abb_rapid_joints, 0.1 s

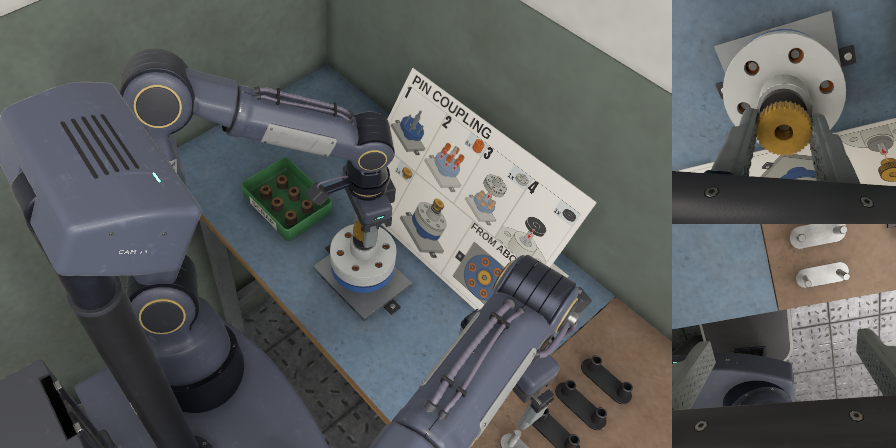R joints -10 -1 5 98 -19 89 17, 351 -230 277, 0 0 -100, 0 -100 0, 110. L joints -21 18 -2 104 -20 66 -167, 411 137 155, 0 0 -100, 27 96 0, 38. Torso joints 487. Base. Camera -32 -420 1133, 34 49 -80, 82 -57 0
T_ROB_R: MoveAbsJ [-10.1,-1.5,5.2,97.9,-19.2,89.2,16.5], vmax, fine, tool0;
T_ROB_R: g_MoveTo 110.0;
T_ROB_L: MoveAbsJ [-21.0,18.2,-1.5,103.5,-20.1,66.4,-166.6], vmax, fine, tool0;
T_ROB_L: g_MoveTo 38.4;
Set_torso [487.2];
Set_base [0.0,0.0,0.0];

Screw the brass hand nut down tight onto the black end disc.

T_ROB_L: MoveAbsJ [-20.9,18.3,-1.5,103.5,-20.1,66.4,-166.7], vmax, fine, tool0;
T_ROB_L: g_MoveTo 53.4;
Set_base [0.0,-0.1,0.0];
